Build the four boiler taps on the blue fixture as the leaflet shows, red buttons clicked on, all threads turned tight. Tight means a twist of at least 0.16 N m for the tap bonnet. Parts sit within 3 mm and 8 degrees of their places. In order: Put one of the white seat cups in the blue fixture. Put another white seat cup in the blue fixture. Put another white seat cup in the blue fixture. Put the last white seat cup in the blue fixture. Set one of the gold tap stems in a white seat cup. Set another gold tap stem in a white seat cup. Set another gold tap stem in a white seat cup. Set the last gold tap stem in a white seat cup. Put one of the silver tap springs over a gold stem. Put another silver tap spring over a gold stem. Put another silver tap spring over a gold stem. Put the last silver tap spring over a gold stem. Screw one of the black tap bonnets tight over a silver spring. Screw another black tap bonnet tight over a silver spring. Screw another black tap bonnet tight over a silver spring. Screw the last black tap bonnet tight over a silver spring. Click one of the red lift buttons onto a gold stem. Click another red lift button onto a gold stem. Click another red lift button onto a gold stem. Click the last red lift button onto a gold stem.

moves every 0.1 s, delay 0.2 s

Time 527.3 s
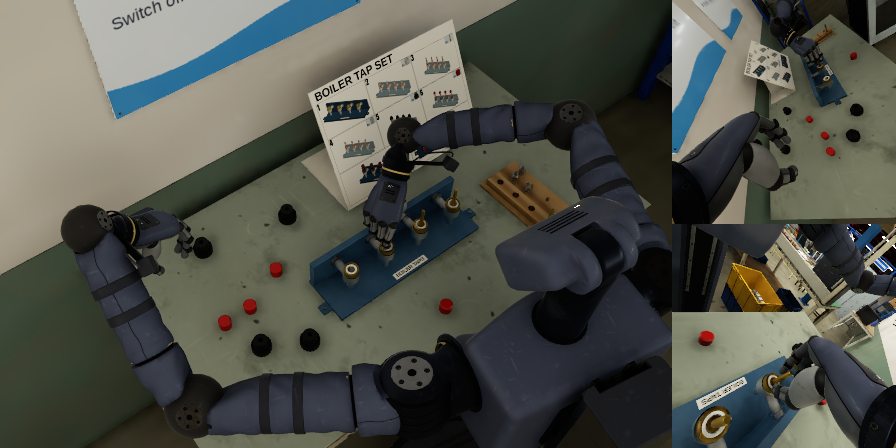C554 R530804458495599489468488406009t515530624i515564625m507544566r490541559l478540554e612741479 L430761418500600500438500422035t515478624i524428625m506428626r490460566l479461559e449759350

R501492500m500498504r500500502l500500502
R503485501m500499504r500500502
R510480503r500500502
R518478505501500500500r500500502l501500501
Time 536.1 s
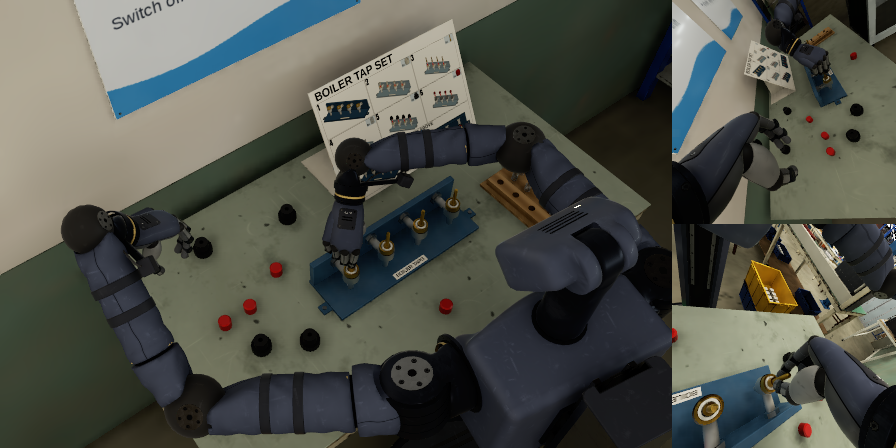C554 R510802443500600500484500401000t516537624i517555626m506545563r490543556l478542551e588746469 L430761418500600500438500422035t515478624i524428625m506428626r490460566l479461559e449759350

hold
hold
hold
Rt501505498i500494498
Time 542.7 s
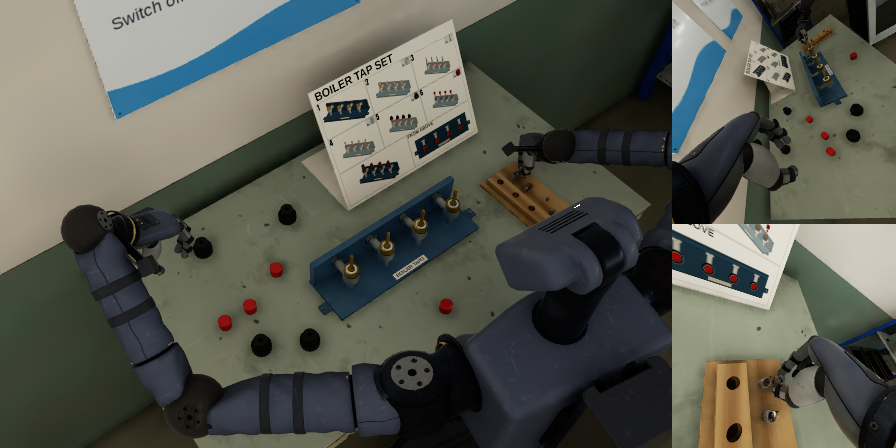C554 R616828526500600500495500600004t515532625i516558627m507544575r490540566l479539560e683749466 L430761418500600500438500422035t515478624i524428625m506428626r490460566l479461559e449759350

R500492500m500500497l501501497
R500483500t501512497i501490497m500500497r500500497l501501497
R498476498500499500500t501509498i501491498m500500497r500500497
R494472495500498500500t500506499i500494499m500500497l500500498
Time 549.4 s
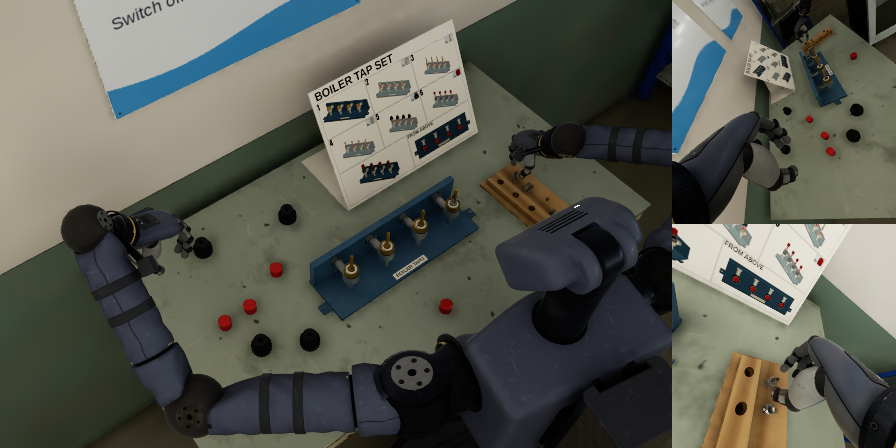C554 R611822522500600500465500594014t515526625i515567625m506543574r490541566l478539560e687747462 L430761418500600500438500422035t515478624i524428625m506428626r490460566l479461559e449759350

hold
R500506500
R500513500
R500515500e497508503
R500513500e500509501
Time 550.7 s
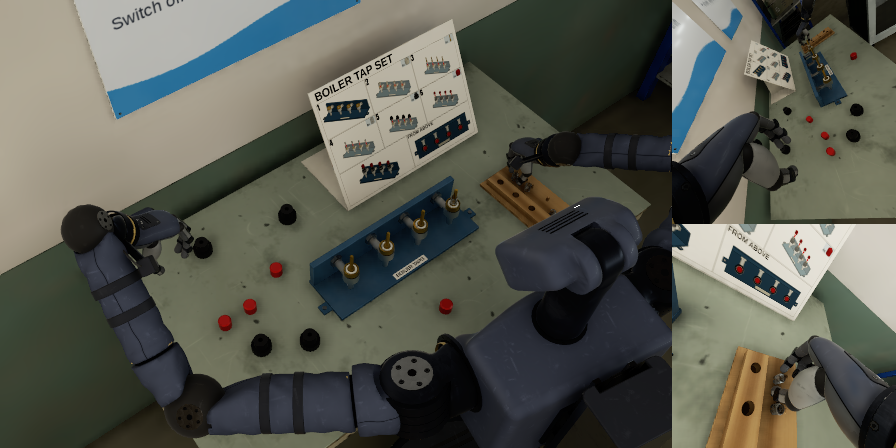C554 R611828521500600500465500594011t515528625i515566625m506544574r490541566l478539560e687751463 L430761418500600500438500422035t515478624i524428625m506428626r490460566l479461559e449759350

Rt500505500i500495500
Rt500505500i501495500
Rt500502499i501498499
Rt500507498i501494498m500500499r500500499l501500499
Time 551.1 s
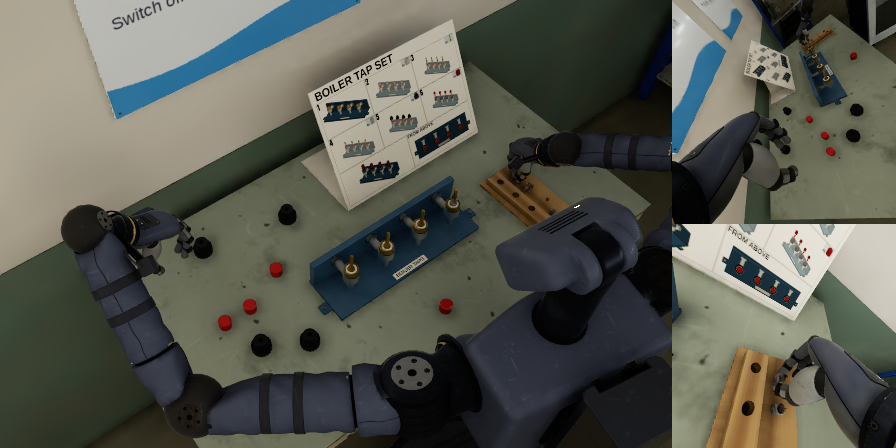C554 R611828521500600500465500594003t515534625i515561626m506544574r490541566l478539560e687751463 L430761418500600500438500422035t515478624i524428625m506428626r490460566l479461559e449759350

Rt500511496i501490496m500500497r500500497l501500497
hold
R500498500t501511497i501490497m500500497r500500497
R500491500t502510497m500500497r500500497l501500497
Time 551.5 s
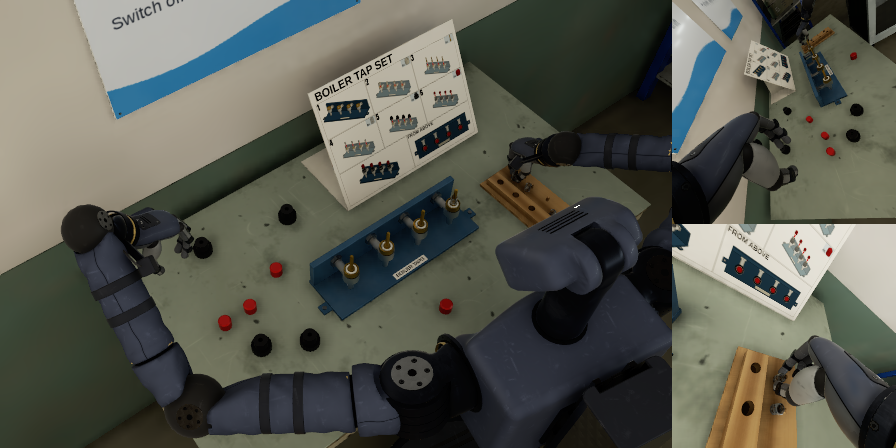C554 R611828522500600500465500594002t515535624i516560625m506544572r490541564l479539558e687751463 L430761418500600500438500422035t515478624i524428625m506428626r490460566l479461559e449759350

R499482500m500500497
R497474498500499500500m500500497r500500497
R493467495500498500500m500500497r500500497l500500498
R483461486500496500500
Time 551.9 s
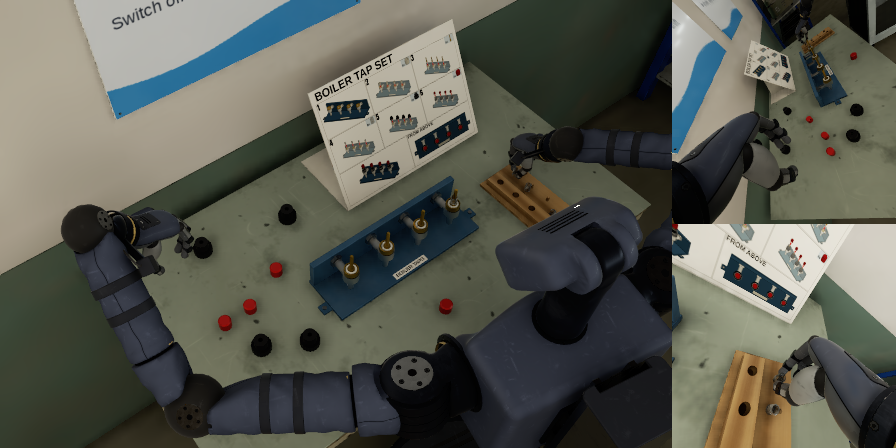C554 R611823521500600500465500594001t515536624i516560625m507544569r490540561l479539555e687750462 L430761418500600500438500422035t515478624i524428625m506428626r490460566l479461559e449759350

R472457477500495500500m500500497r500501497l500500498
R463457470500493500500e487483508
R459460468500492500500m500500497l500501498e481478511
R457464466500491500500
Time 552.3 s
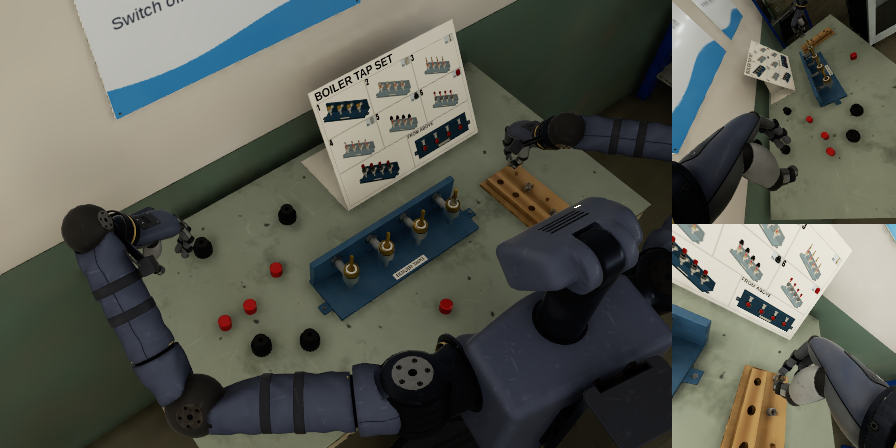C554 R602806514500600501460499592002t515536624i516560625m507544566r490541558l479540553e687746462 L430761418500600500438500422035t515478624i524428625m506428626r490460566l479461559e449759350

R456467464499491500500m500501498r499501499
R454472463499491500500
R452477462500491500500r499502499l500501499
R450485460500490500500e457479515
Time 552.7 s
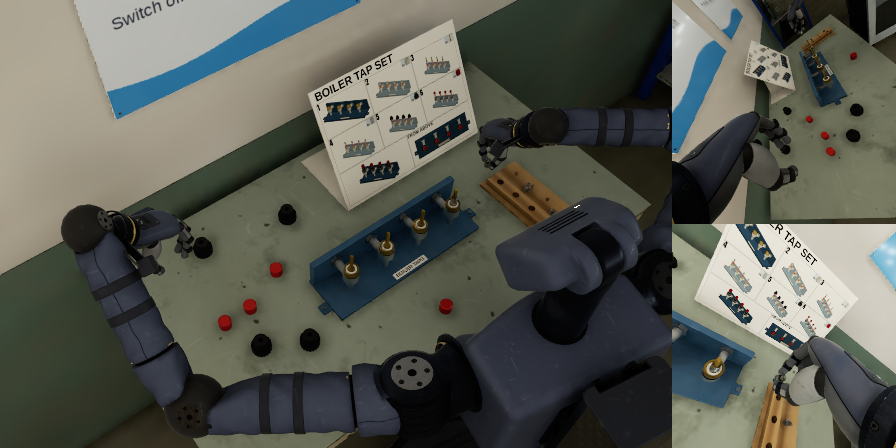C554 R583791500500600500448500586002t515536624i516560625m507545563r490542556l479540551e678737467 L430761418500600500438500422035t515478624i524428625m506428626r490460566l479461559e449759350

R449492459499490500500e453479513
R452499461499490500500e452483511
R457504464500491500500e454491510
R467508473500493501500e463497507
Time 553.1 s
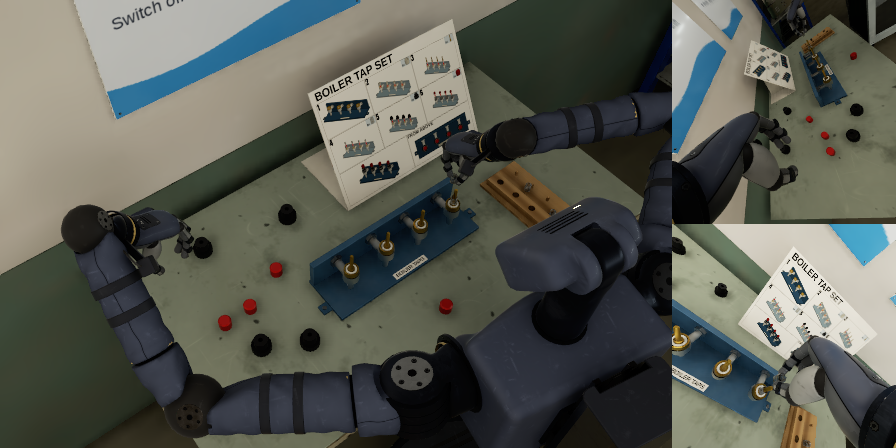C554 R562786483500600500436500577002t515536624i516560625m507545563r490543556l478541551e661728474 L430761418500600500438500422035t515478624i524428625m506428626r490460566l479461559e449759350

R478511482500496501500e474502505
R489512491500498501500
R496512496
R499508499
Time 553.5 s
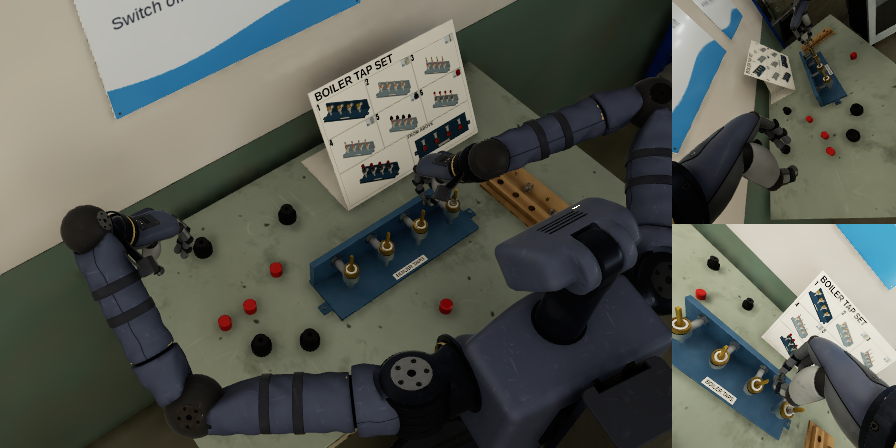C554 R549789472500600501430500571002t515536624i516560625m507545563r490543556l478541551e644725477 L430762417500600500438500422035t515478624i524428625m506428626r490460566l479461559e449759350

hold
hold
hold
hold
R501502500
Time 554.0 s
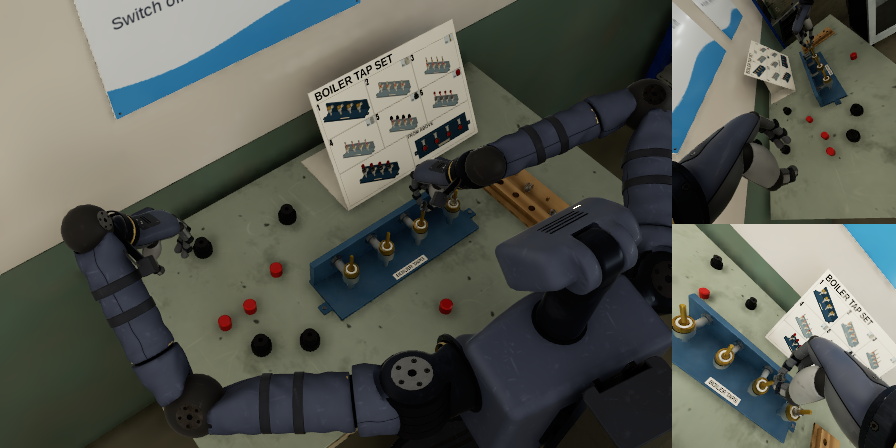C554 R548792472500600500430500571002t515536624i516560625m507545563r490543556l478541551e642727478 L430761418500600500438500422035t515478624i524428625m506428626r490460566l479461559e449759350

R501505499
R500506499
R500507500
R500511500
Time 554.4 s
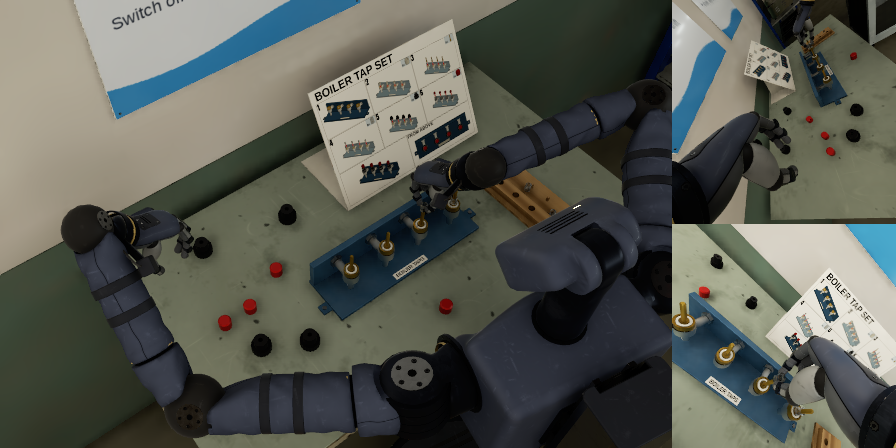C554 R549793472500600500430500571002t515536624i516560625m507545563r490543556l478541551e642728478 L430761418500600500438500422035t515478624i524428625m506428626r490460566l479461559e449759350

R500515500
R500518500
R501519500
R501517500
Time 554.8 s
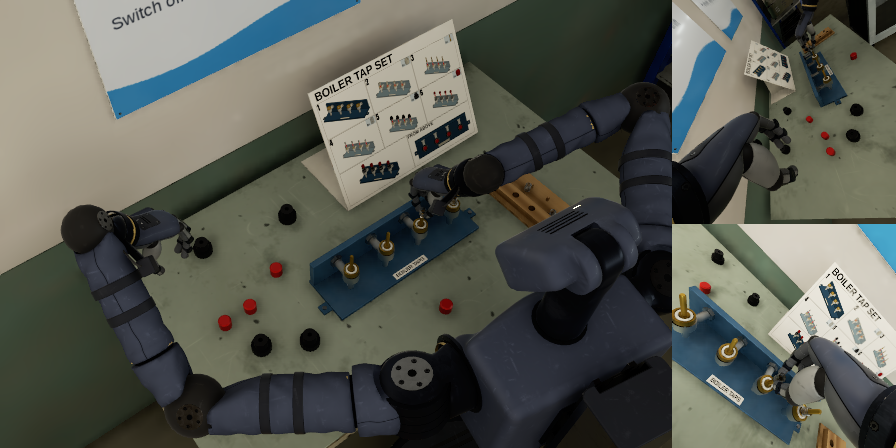C554 R548798472500600500430500571002t515536624i516560625m507545563r490543556l478541551e641730479 L430761418500600500438500422035t515478624i524428625m506428626r490460566l479461559e449759350

R500512500
R500507500
hold
hold
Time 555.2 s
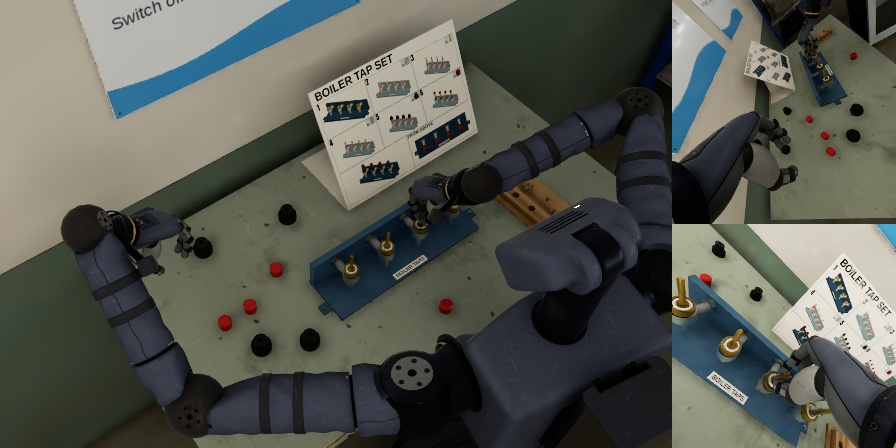C554 R549805472500600500430500571002t515536624i516560625m507545563r490543556l478541551e640734480 L430761418500600500438500422035t515478624i524428625m506428626r490460566l479461559e449759350

hold
Rt501505499i501495499
Rt499500500i500499500
Rt500498500i500501500
Rt500497500i500503500
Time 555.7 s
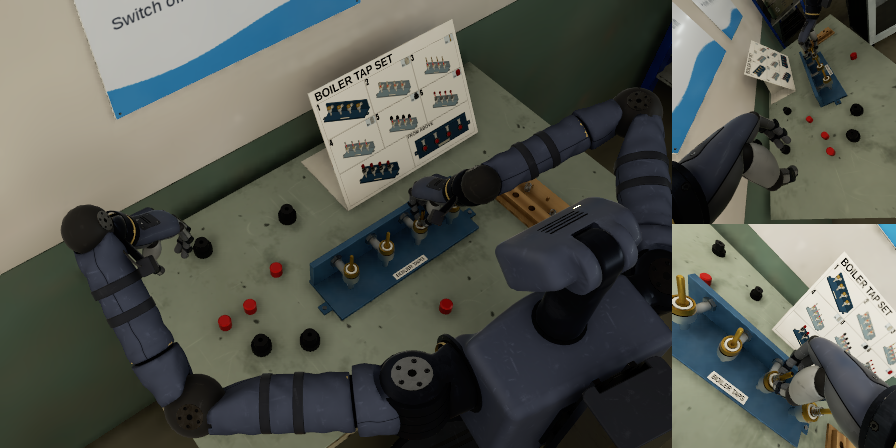C554 R549805472500600500430500571002t516536624i516560626m507545563r490543556l478541551e640735480 L430761418500600500438500422035t515478624i524428625m506428626r490460566l479461559e449759350

Rt500497500i499504500
Rt500493500i499506500m500500502r500499502l500499501
Ri500504500m500501504r501497503l501498505
Rm500499505r500499505l500499504
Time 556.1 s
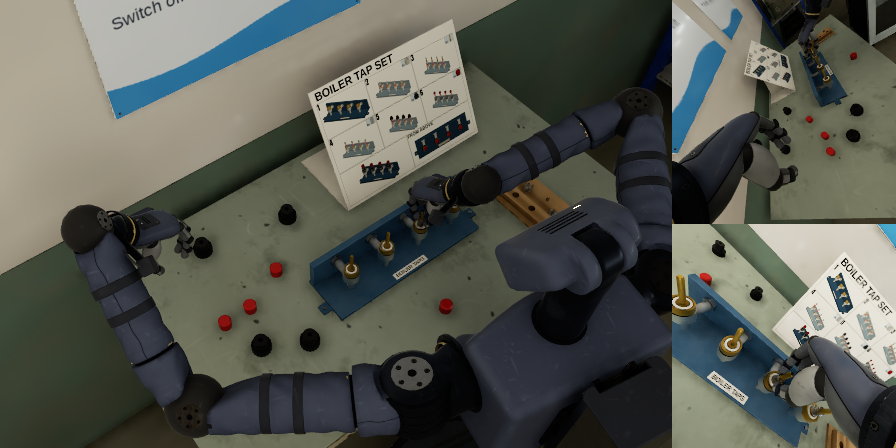C554 R549805472500600500430500571007t515532625i515563626m507545563r490543556l478541551e640735480 L430761418500600500438500422035t515478624i524428625m506428626r490460566l479461559e449759350

Rt500499500m499498507r500499503l501498504
Rm499499506r500501505l500499504
R500496500m500501504r500499505l501499504
R501489500m500500502r500499505l500501503
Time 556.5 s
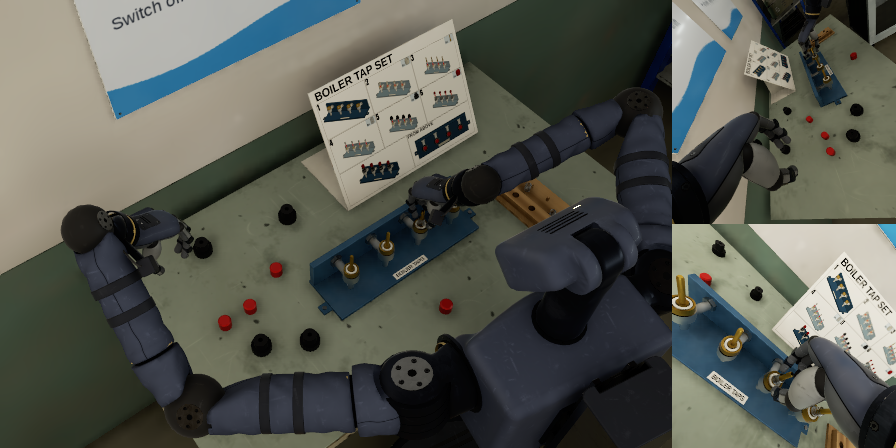C554 R549805472500600500430500571014t515527625i515567626m507544568r490541560l478540555e640735480 L430761418500600500438500422035t515478624i524428625m506428626r490460566l479461559e449759350

R505483502m500500502l501500502
R511480506
R521481513m500500502e528490493
R533483520e543495490
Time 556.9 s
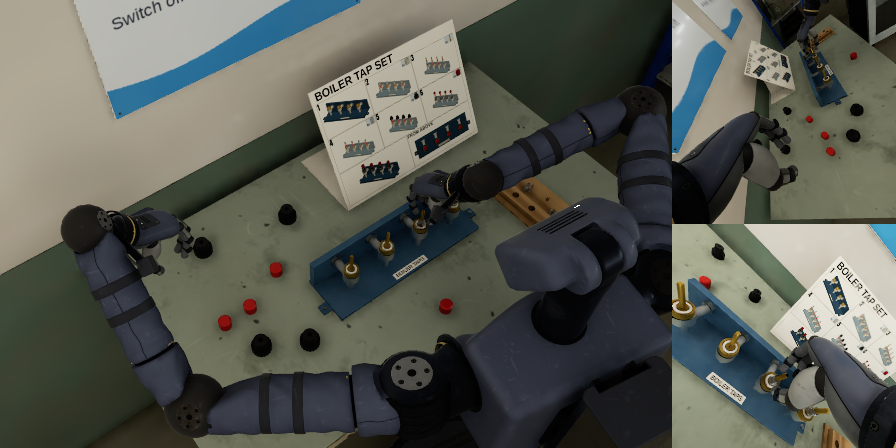C554 R549801472500600500430500571014t515527625i516567626m506544572r490540566l478539559e642733480 L430761418500600500438500422035t515478624i524428625m506428626r490460566l479461559e449759350

R543487526e553501486
R550491530
R552497532
R553504533
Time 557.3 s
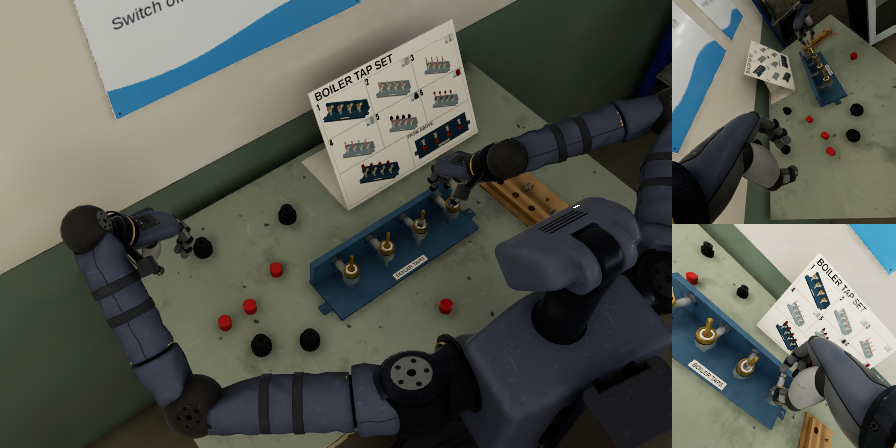C554 R565793482499600501430499571014t515527625i516567626m506544574r490540566l479539560e665732473 L430761418500600500438500422035t515478624i524428625m506428626r490460566l479461559e449758349

R552511532
R551517531
R549523530
R547528529
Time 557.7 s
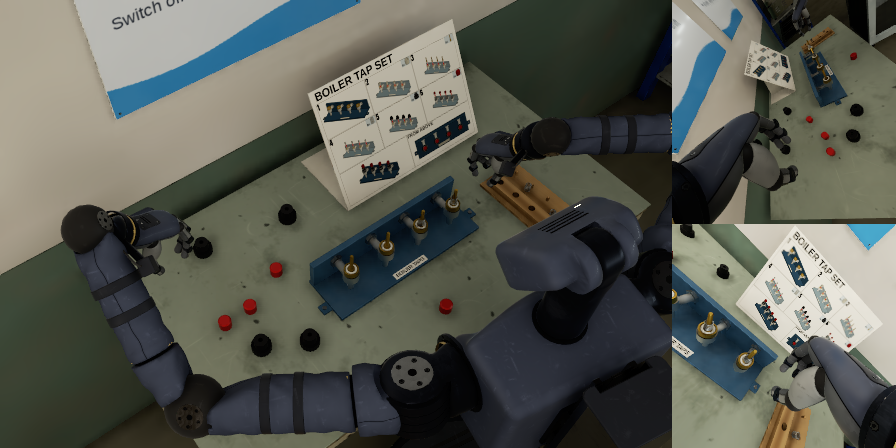C554 R585795493499600500430499571014t515527625i516567626m506544574r490540566l479539560e682739465 L430761418500600500438500422035t515478624i524428625m506428626r490460566l479461559e449759349

R545531528
R543533527500500499500
R536532522
R526529516
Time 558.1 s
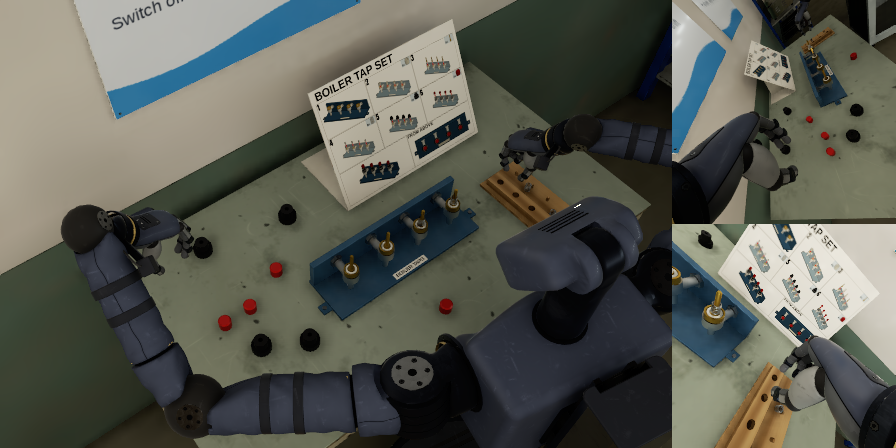C554 R605806506500600500430500571014t515527625i516567626m506544574r490540566l479539560e695748455 L430761418500600500438500422035t515478624i524428625m506428626r490460566l479461559e449759349

R516524509
R508518504e499500500
R503511501
R500504501
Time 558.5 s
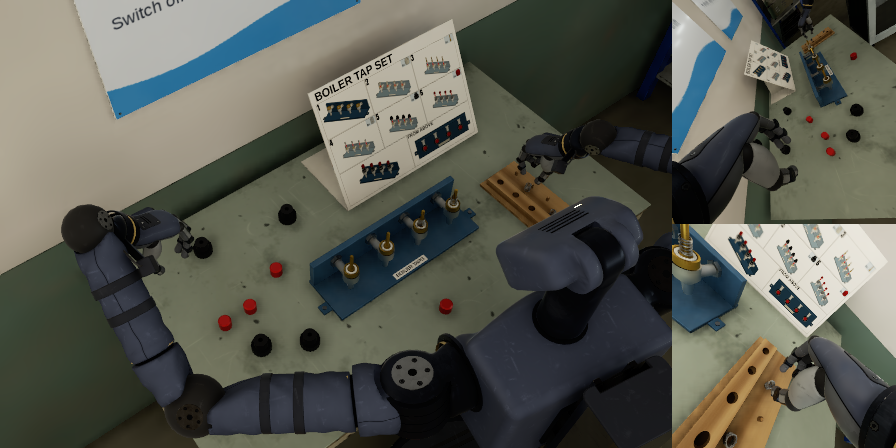C554 R617819513500600500430500571014t515527625i516567626m506544574r490540566l479539560e698752451 L430761418500600500438500422035t515478624i524428625m506428626r490460566l479461559e449758349

hold
hold
hold
hold
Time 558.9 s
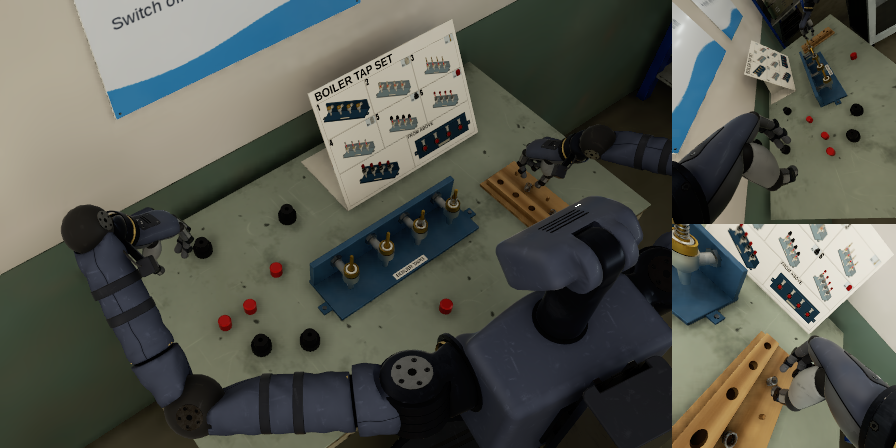C554 R618822513500600500430500571014t515527625i516567626m506544574r490540566l479539560e698751452 L430761418500600500438500422035t515478624i524428625m506428626r490460566l479461559e449758349

R500506500
R500513500
R500515500
R499513500
R500508500
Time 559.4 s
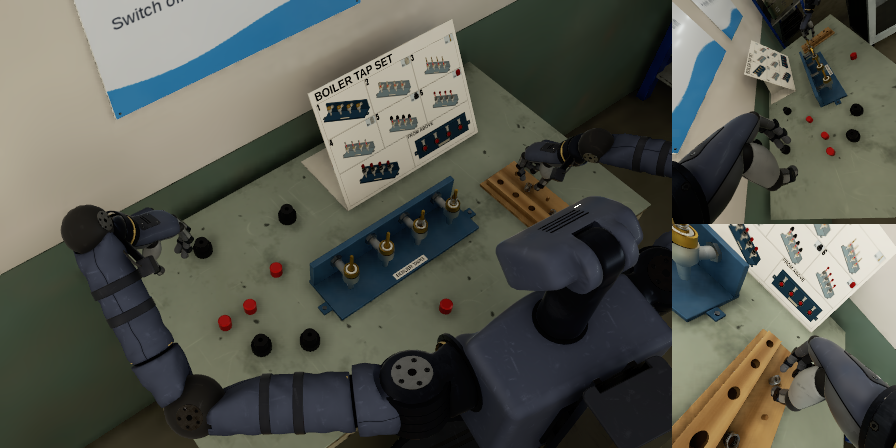C554 R618825513500600500430500571014t515527625i516567626m506544574r490540566l479539560e697752452 L430761418500600500438500422035t515478624i524428625m506428626r490460566l479461559e449758349

hold
hold
hold
Rt500506500i500494500
hold
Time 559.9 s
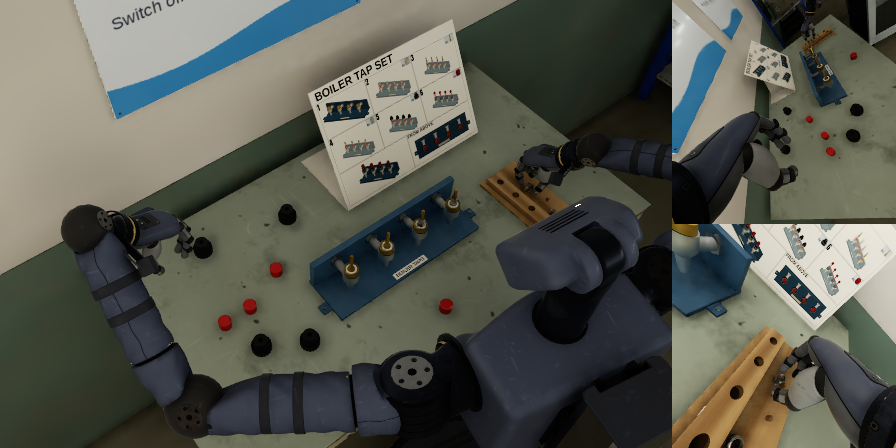C554 R618828513500600500430500571014t515527625i516567626m506544574r490540566l479539560e696752453 L430761418500600500438500422035t515478624i524428625m506428626r490460566l479461559e449758349

Rt500506500i500493500
Rt500506500i501493500
Rt500505500i501493500
Rt500502499i500496499
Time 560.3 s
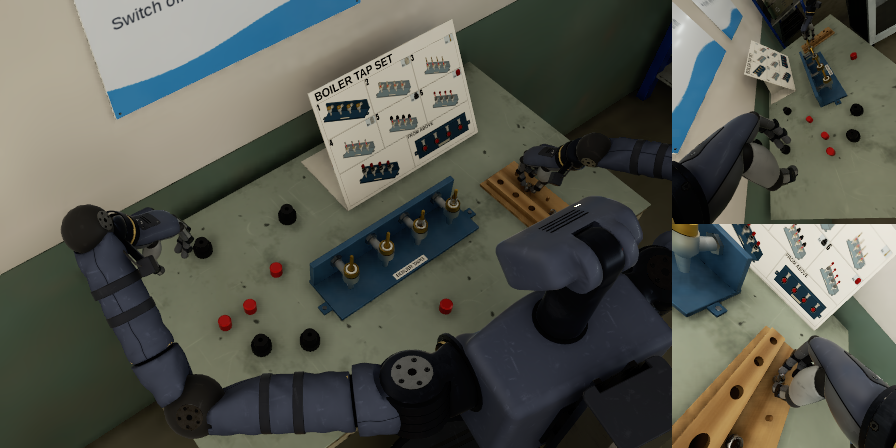C554 R618828513500600500430500571005t515533625i516561626m506544574r490540566l479539560e696752453 L430761418500600500438500422035t515478624i524428625m506428626r490460566l479461559e449758349

Rt501506497i501493497m500500499r500500499l500501499
Rt501511496i501489496m500500497r500500497l500500497
R500495500t501512496i502490496l501500497
R500487500m500500497r500500497l501500497
